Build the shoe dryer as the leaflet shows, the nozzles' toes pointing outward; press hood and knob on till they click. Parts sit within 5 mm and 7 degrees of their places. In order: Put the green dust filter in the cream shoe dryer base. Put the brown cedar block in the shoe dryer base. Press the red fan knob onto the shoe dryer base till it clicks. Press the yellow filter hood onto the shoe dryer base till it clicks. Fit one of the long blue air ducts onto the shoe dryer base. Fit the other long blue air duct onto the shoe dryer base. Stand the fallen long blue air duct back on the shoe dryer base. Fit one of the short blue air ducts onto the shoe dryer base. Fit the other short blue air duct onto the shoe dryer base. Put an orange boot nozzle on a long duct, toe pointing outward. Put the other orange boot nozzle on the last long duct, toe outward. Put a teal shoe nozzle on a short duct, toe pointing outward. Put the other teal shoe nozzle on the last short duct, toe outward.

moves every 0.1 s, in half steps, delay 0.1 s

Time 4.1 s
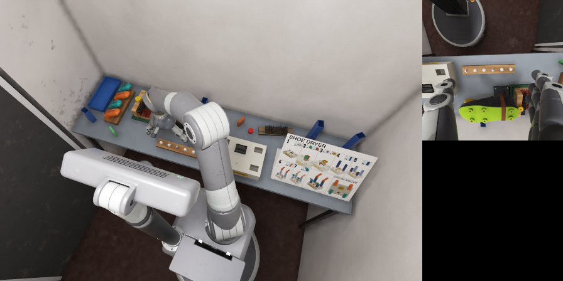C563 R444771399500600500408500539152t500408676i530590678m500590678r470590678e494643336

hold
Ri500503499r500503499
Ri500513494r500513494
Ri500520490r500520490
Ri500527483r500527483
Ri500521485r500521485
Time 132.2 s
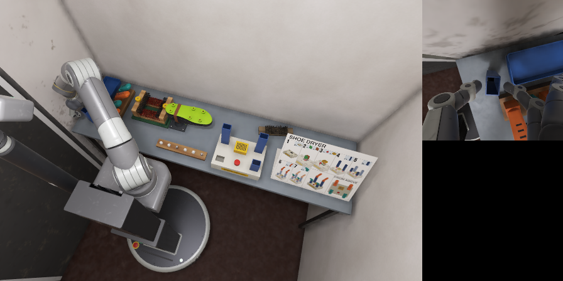C563 R313810458486598516557495582046t500465675i530622659m500534678r470622659e384676408

R502506500
hold
hold
R500500500t500503500i500502498m500496500r500502498
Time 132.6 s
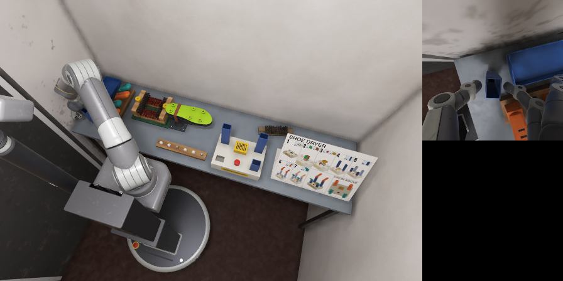C563 R313813458486598516557495582046t500465675i530622659m500534678r470622659e383678408

Rt500511500m500488500
hold
Rt500510500i500503497m500494500r500503497
Rt500506498i500502498m500488496r500502498
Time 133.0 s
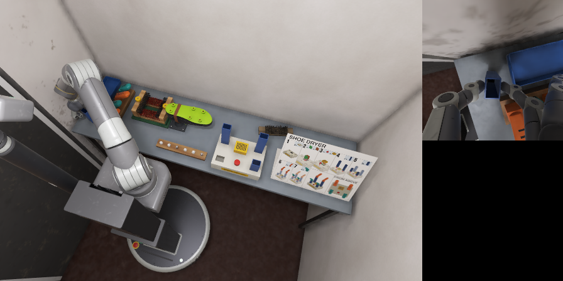C563 R313813458486598516557494582029t500473676i530621660m500525678r470621660e383678408

Rt500516494i500499501m500471488r500499501
Rt500526488i500496503m500457477r500496504
Rt500527488i500493505m500458477r500493506
R500494500t500529487i500492506m500457477r500492506
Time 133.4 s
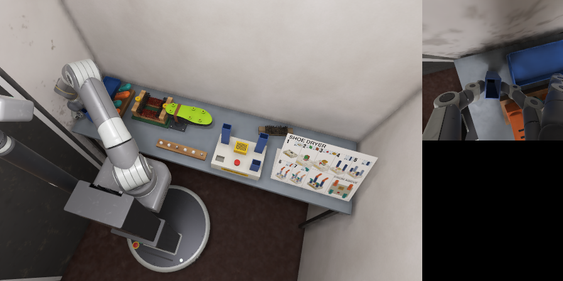C563 R313813458486598516557495582025t500474675i530617663m500523677r470618663e383678408

R502470500t500528488i500492505r500492506
R502440500i500492505r500493505
R508404498500502500500i500492505
R516380497500506500500i500492505r500499501
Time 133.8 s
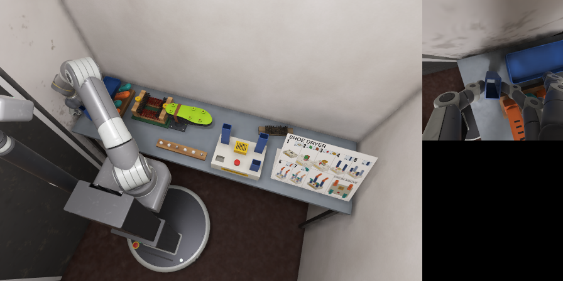C563 R313804458486598516557494582025t500475675i530607670m500523677r470609670e385674406

R531374493500512500500i500493504
R551380489498520498500e555428451
R575396486496528499500
R597416483496536499500i500498501
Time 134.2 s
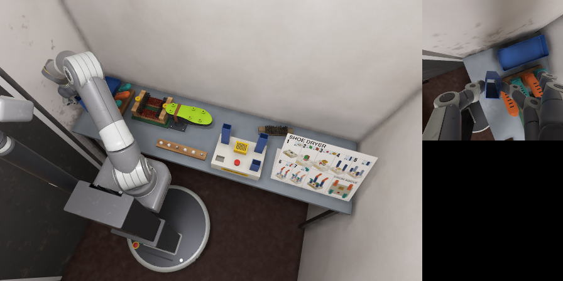C563 R321777457488598518567494574025t500475675i530600674m500523677r470607671e395658396

R612444480496544499500
R622468475494548501500
R628488476494550501500
R632498477496550499500
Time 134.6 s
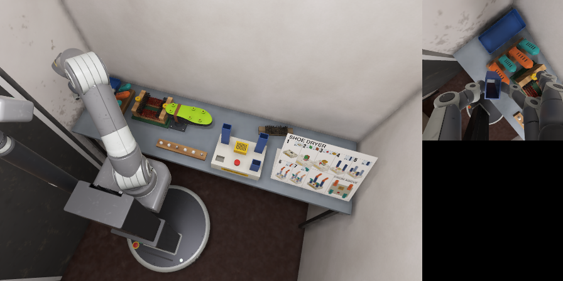C563 R346766452492598519587497549025t500475675i530598675m500523677r470607671e407644382

R632502475496550499500
R632502475496550501500
R631502473496552501500
R631502471496552501500
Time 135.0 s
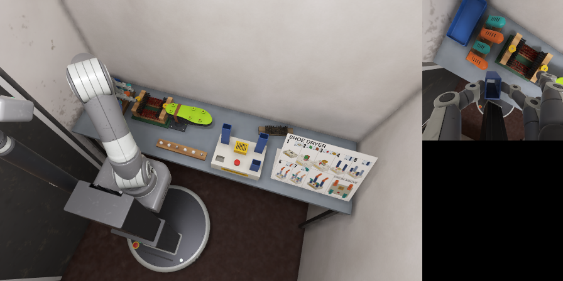C563 R375767446498598518599499512025t500475675i530598675m500523677r470607671e414637369

R626502468497550503500
R625502464497550503500
R626502460498550500500
R624502457498550500500
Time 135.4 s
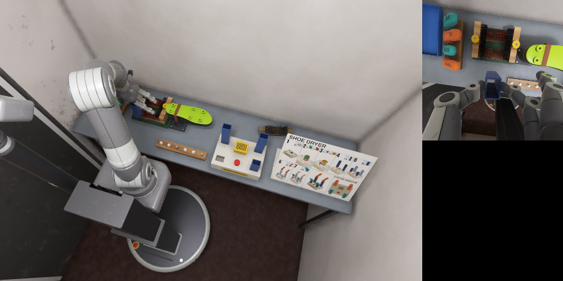C563 R403767439502599516596502473025t500475675i530598675m500523677r470607671e420633358

R623502453498550502500
R622502451498550502500
R622502449498550502500
R619500445498550500500
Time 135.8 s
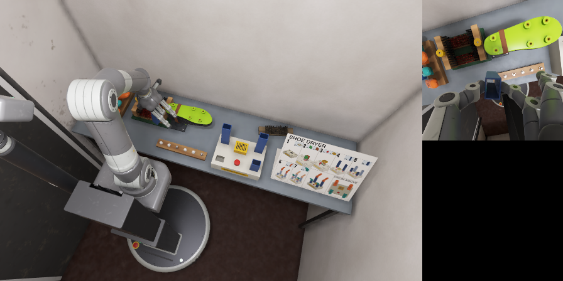C563 R431768428505599514579504439025t500475675i530598675m500523677r470607671e423631348

R616500442498550500500
R615502438500550502500
R617502436500548502500
R615502434500548500500
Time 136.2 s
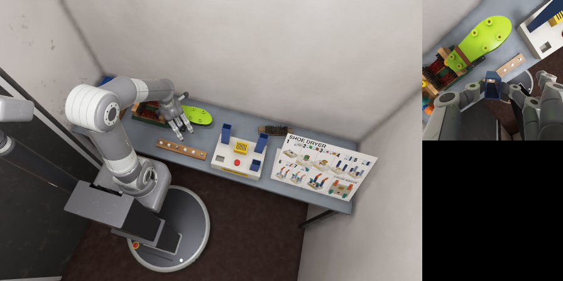C563 R456768415507599512550507414025t500475675i530598675m500523677r470607671e425631341

R613500434500550500500
R612502432500550500500
R614506432500548500500
R614510432500548500500
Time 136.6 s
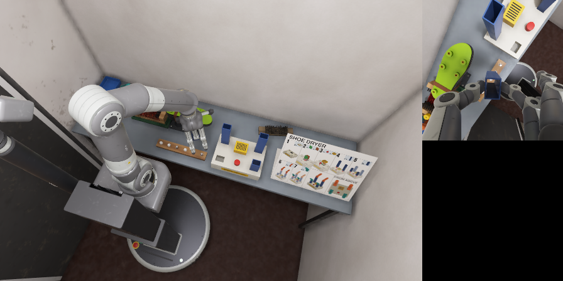C563 R481769400509599510515508401025t500475675i530598675m500523677r470607671e428631340

R611524435500548500500
R605542438502546500500
R591570447502538500500
R571590460500528498500e593532568
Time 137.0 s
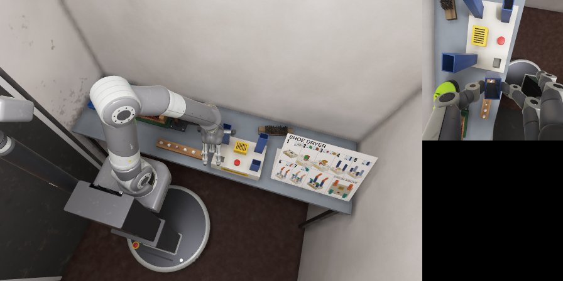C563 R504776386510599508480510403025t500475675i530598675m500523677r470607671e437632348

R540586477500516498500e581534552
R516568490500506498500e559528534
R502538498
hold
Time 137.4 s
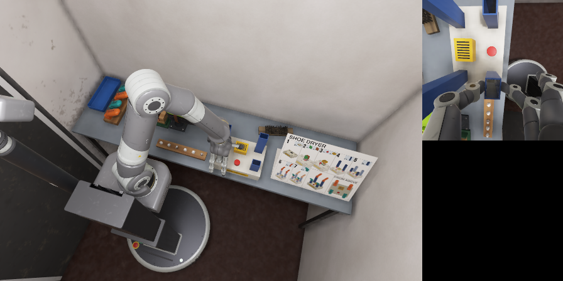C563 R512793381511599506469509405025t500475675i530598675m500523677r470607671e454639359

hold
hold
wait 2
R500500502
R501500504
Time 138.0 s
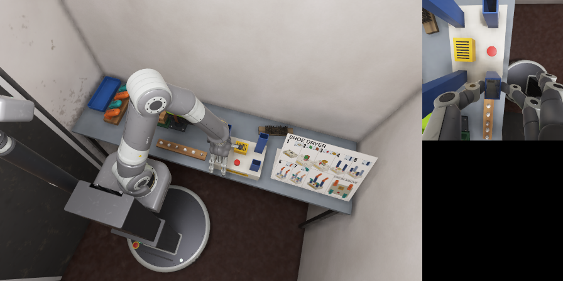C563 R512793381511599506470510405025t500475675i530598675m500523677r470607671e455640360

hold
hold
hold
hold
hold
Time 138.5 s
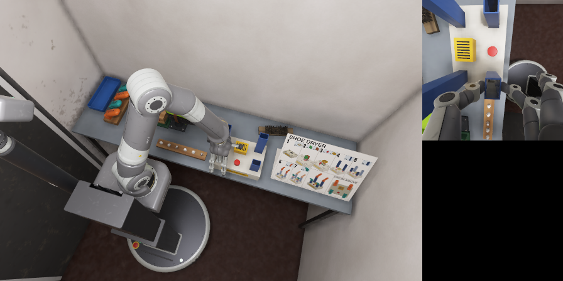C563 R512793381512599506470510405025t500475675i530598675m500523677r470607671e455640361

hold
R492502500502500500500
R485504499504498499500
R489504498
R496506499
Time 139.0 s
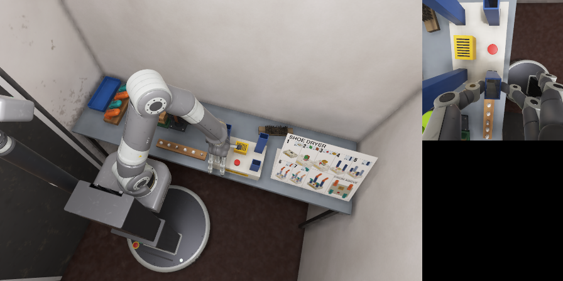C563 R510794381512599508470511405025t500475675i530598675m500523677r470607671e455640359

R500508502
R500508500
R502506498
R501502496
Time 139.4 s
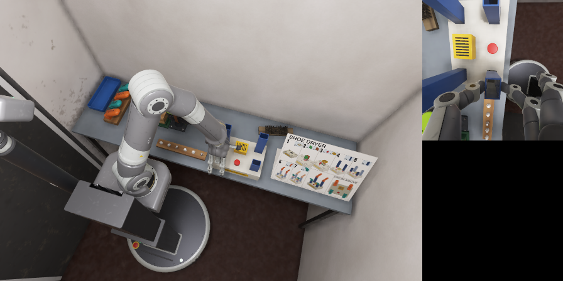C563 R510795381512599508470511405025t500475675i530598675m500523677r470607671e457640360

R501500496
R500502498
R498504502498500498500
R497508507493500497500
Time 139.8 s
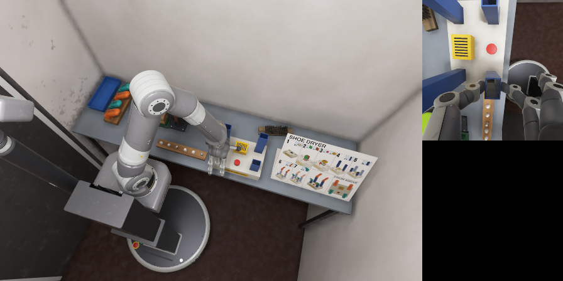C563 R510796381512599508470511405025t500475675i530598675m500523677r470607671e457640359

R494510511487500497500
R494512518482500494500e475514565
R492516520480500492500
R494522520480500494500
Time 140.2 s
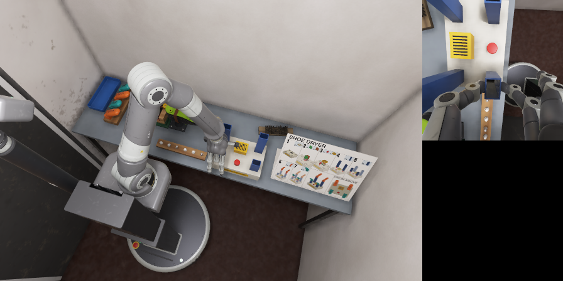C563 R509798384515599498471503404025t500475675i530598675m500523677r470607671e454642368

R495524515485500495500
R497520507
R500512500
R500506498
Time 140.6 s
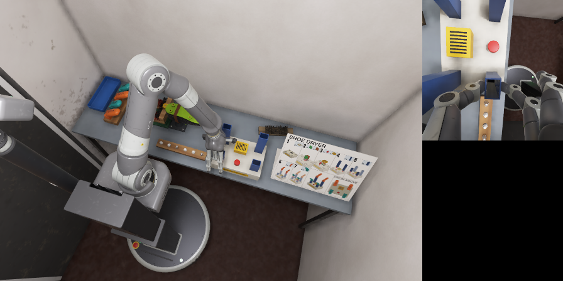C563 R508803386518598490471495404025t500475675i530598675m500523677r470607671e450648382

hold
hold
R500500500
Rt500515495i500499500m500477491r500501500
R500498500t500501500i500499500m500499500
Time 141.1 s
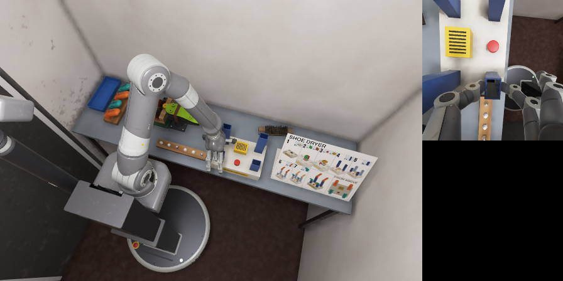C563 R508803386518598490471496404025t500475675i530598675m500523677r470607671e451648382

Rt500498500i500501500m500501500
Rt500497500i500501500m500502500r500500501
Rt500496500m500502500r500500501
Rt500494500i500507496m500506500r500504497
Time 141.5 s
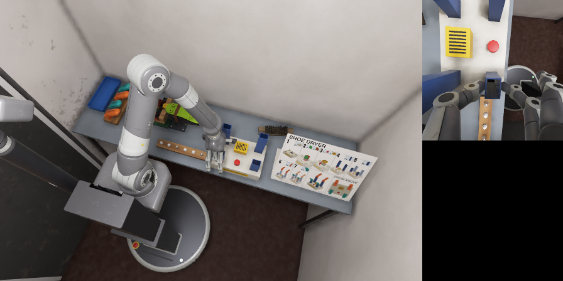C563 R508803386518598490471495404030t500472675i530599675m500526678r470608670e451648382

Ri500514491r500509493
Ri500515490r500512491
Ri500515489r500512490
R500488500t500493500i500513490m500507500r500509493
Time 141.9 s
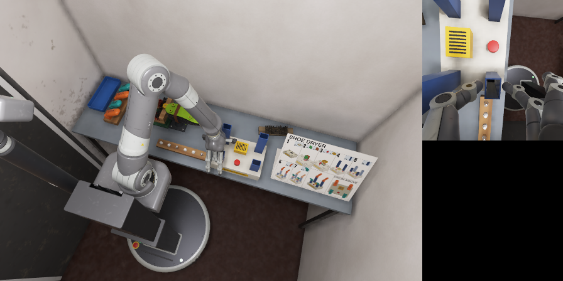C563 R508803386518598490471495404041t500467675i530610668m500531678r470615665e451648382

R500464500r500506495
R498438500i500506495
R493418504500496500500
R475422518500484500500r500502498
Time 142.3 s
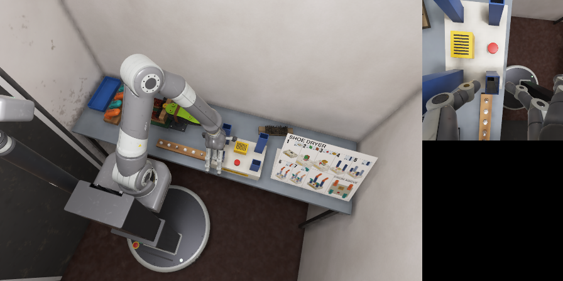C563 R508795386518598490471496404053t500461675i530623658m500537678r470623659e446644378

R452442533500468502500r500504497
R427468549498454502500
R410488565499442504500r500502498
R399498571499436504500
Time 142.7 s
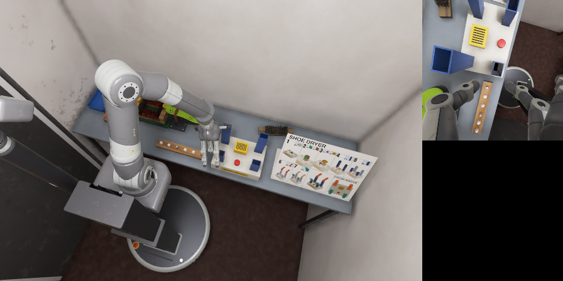C563 R498782393519598495493496400054t500460675i530624657m500538678r470624658e434636365

R397500574499434504500
R397502574499432504500
R397502574499432504500
R397500574499432504500
